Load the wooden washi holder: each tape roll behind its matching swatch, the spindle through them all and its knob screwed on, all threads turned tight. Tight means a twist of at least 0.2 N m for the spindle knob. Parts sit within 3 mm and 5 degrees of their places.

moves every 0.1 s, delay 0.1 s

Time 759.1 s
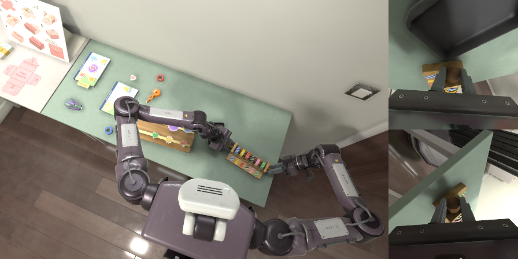C572 R594776292423562485460435435026e636694238 L550777322560580489551473582029e437700336

R499499499494500503500e497498519 L499499499505501497500
R499500499494500503500 L499500499504501497500e498498500
R499499500496500501500 L498500499503500498500
R499499500498500500500
hold
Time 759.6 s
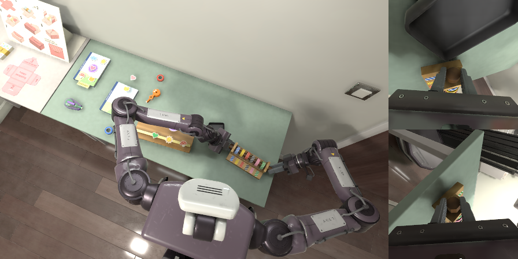C572 R594776292421557480463428441026e635694244 L550777322563577494549466580029e435700336

L499499499
R499500499500501499513 L499499499500501501511
hold
hold
hold
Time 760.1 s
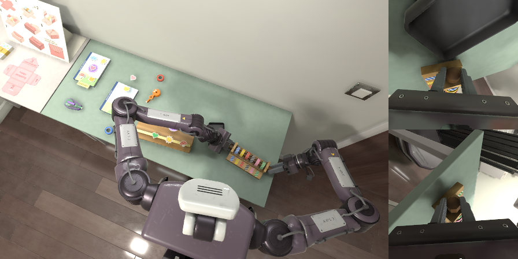C572 R594776292420557480463428441029e635694244 L550777322563578494550466580029e435700336

hold
hold
hold
R499499500505500496500e503494492 L499499500498500501500
R499499500513500492500 L498499500495500503500
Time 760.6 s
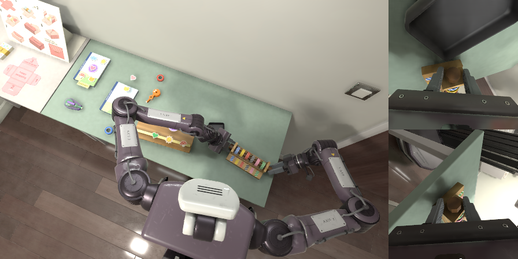C572 R594777292422560482461431439039e635693242 L550777322562578493551468580040e436700336

R499500499521500487500 L498499499489500507500
R500500499527500482500 L498499498481500512500
R500499501531500480500 L499499498476500515500
R500499502531500480500 L498500498473500517500
R500499502527500483500 L498499499475500516500
